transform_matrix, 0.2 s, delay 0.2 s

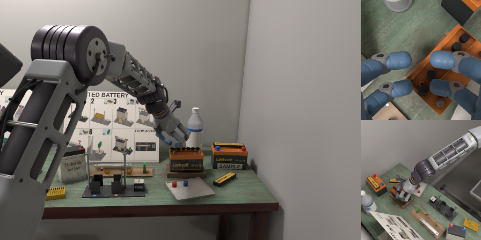R 667 682 112, 41 41 -82, 70 -72 0, 18, tips 18 -17 131, 18 17 131, -18 18 131, -18 -18 131. Camera 565 -303 454, 11 96 -25, 99 -10 4
matrix: 0.584 0.699 0.413 0.667 0.569 -0.715 0.405 0.682 0.578 -0.002 -0.816 0.112; gripper: 0.018; thumb: 0.018 -0.017 0.131; index: 0.018 0.017 0.131; middle: -0.018 0.018 0.131; ring: -0.018 -0.018 0.131

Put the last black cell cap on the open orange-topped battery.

matrix: 0.395 0.846 0.359 0.659 0.619 -0.534 0.577 0.680 0.679 -0.006 -0.734 0.116; middle: -0.018 0.017 0.131
